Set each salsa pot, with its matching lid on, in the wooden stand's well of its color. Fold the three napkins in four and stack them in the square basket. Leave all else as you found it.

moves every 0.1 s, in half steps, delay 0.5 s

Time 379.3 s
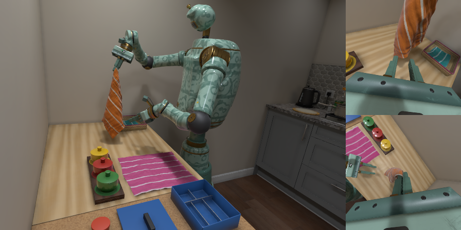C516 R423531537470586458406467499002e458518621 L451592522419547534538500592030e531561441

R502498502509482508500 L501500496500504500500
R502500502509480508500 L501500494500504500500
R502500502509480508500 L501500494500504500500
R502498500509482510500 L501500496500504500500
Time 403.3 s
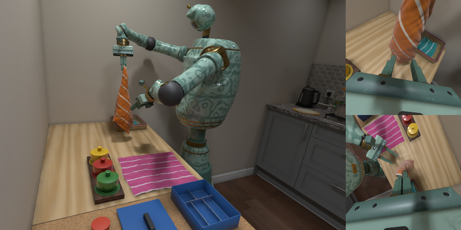C516 R433528547512594469402508484002e459486628 L453578531437564543556500583041e500535437

R502498500505556481500
R502498500505556483500
R500500500507556483500
R500500500507556481500e509472495
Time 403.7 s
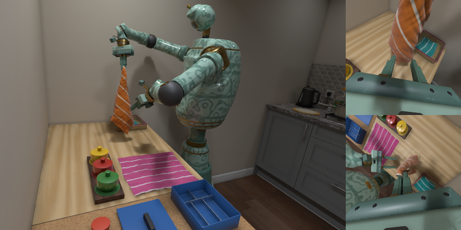C516 R433528547512594469406521527002e460482628 L453578531437564543556500583041e500535437

R502498500507556481500
R502498500507556481500
R502498500507556481500
R500498500507556483500
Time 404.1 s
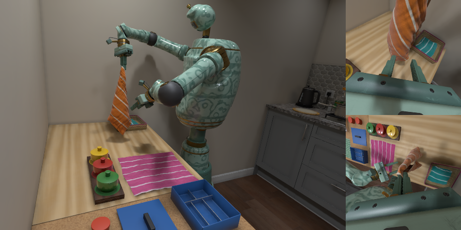C516 R433528547512594468429530564002e461478628 L453578531437564543556500583041e500535437

R500500500507556483500e502494498
R502500500507556481500e498506502
R500500502507556481500
R500498500505550485500e502494498
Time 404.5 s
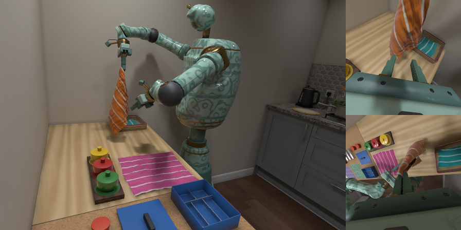C516 R433528547512594469467534588002e463472627 L453578531437564543556500583041e500535437

R502498500504542487500e500500502 Le496496499
R502498500504532490500e497508504
R500500500503522492500
R500500500501512496500
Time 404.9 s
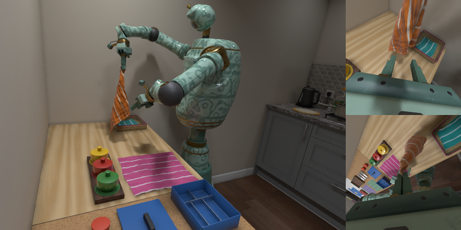C516 R433528547512594469512530595002e463471626 L453578531437564543556500583041e500535437

hold
hold
hold
hold
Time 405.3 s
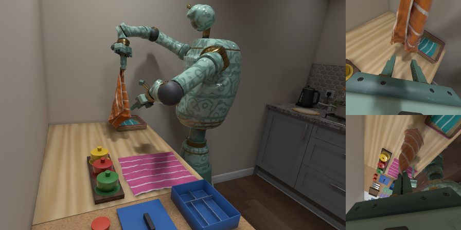C516 R433528547511594469541524588002e464470626 L453578531436564543556500583041e500534437

hold
R502500500
hold
hold
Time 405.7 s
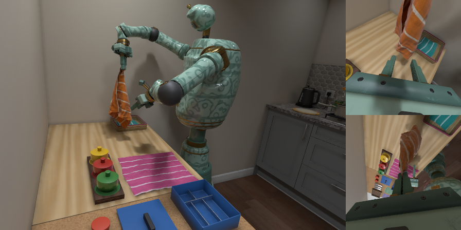C516 R433528547511594469544524587002e463471626 L453578531437564543556500583041e500534437

hold
hold
hold
hold
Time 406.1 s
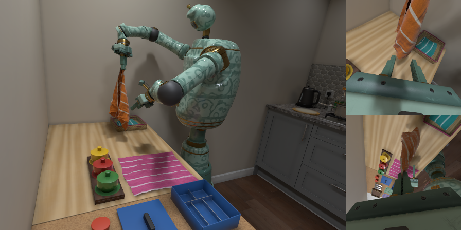C516 R433528547511594468544524587002e464471626 L453578531437564543556500583041e500534437

hold
hold
hold
hold
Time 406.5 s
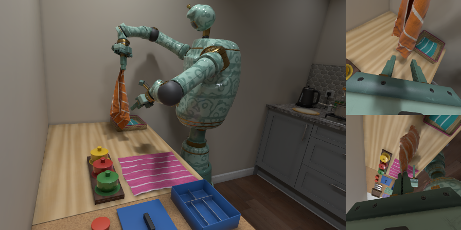C516 R433528547511594469544524587002e463471626 L453578531437564543556500583041e500534437

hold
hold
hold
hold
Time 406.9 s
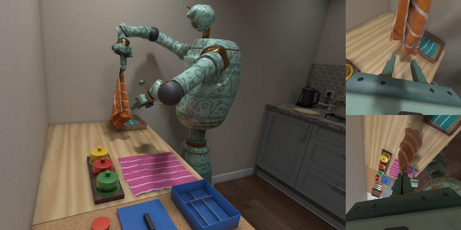C516 R433528547511594469544524587002e463471626 L453578531437564543556500583041e500534437

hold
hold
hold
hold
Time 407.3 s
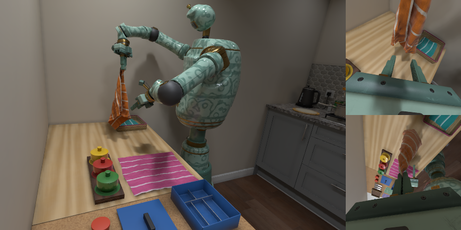C516 R433528547511594469544524587002e463471626 L453578531437564543556500583041e500534437

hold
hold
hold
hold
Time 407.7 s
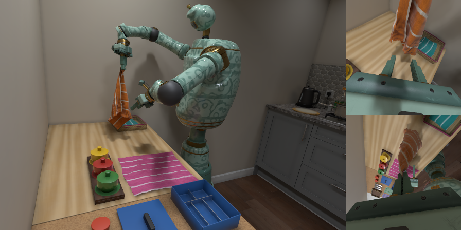C516 R433528547511594469544524587002e464471626 L453578531437564543556500583041e500534437

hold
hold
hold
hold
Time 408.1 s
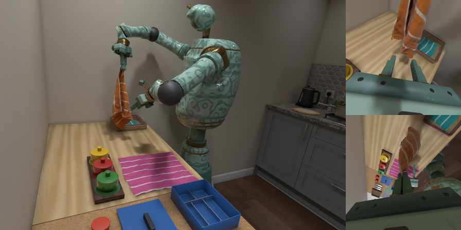C516 R433528547511594469544524587002e464471626 L453578531437564543556500583041e500534437

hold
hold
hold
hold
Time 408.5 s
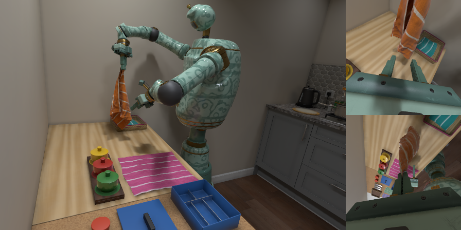C516 R433528547511594469544524587002e464471626 L453578531437564543556500583041e500534437

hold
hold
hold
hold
